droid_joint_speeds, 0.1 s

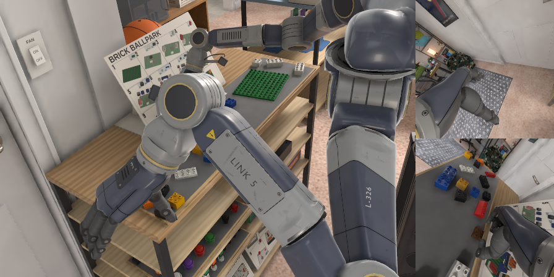R joints 47 57 -69 51 88 -72 -77, 565 -277 39, 0 0 -100, 37 93 0, 26, tips 16 18 106, 16 76 107, 6 43 74, -10 40 66, -22 39 59. L joints 85 71 -61 119 53 -102 49, 402 411 296, 0 0 -100, -82 -57 0, 96, tips 15 12 123, 21 -106 124, 4 -106 125, -13 -107 122, -28 -104 102. Torso joints 687. Base. Camera 144 747 755, 27 -75 -60, -96 -28 -9

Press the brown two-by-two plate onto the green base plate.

[-0.07, -0.06, 0.01, -0.18, 0.01, 0.02, -0.21, 0.72, 0.000, 0.000, 0.000, 0.000, 0.000, 0.000, 0.000, 0.000, 0.000, 0.000, 0.000, 0.000, 0.000, 0.000, 0.000, 0.00, 0.00, 0.00, 0.00, 0.00, 0.00, 0.00, 0.00, 0.000, 0.000, 0.000, 0.000, 0.000, 0.000, 0.000, 0.000, 0.000, 0.000, 0.000, 0.000, 0.000, 0.000, 0.000, 0.001, 0.000, 0.000, 0.00]
